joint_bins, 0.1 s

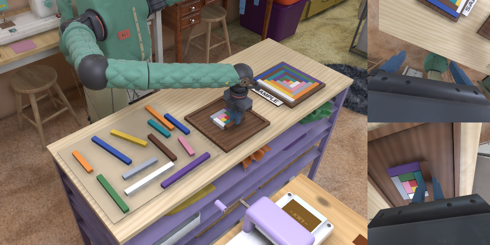R joints 107 32 -108 88 104 -81 -26, 868 -126 45, 0 0 -100, 98 -19 0, 19. L joints 116 59 -85 114 113 -108 59, 629 303 291, 0 0 -100, 0 -100 0, 110. Torso joints 467. Camera 1384 -1063 983, -47 57 -67, 77 64 0

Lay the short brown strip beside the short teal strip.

128 128 128 129 128 128 128 34 128 128 128 128 128 128 128 255 128
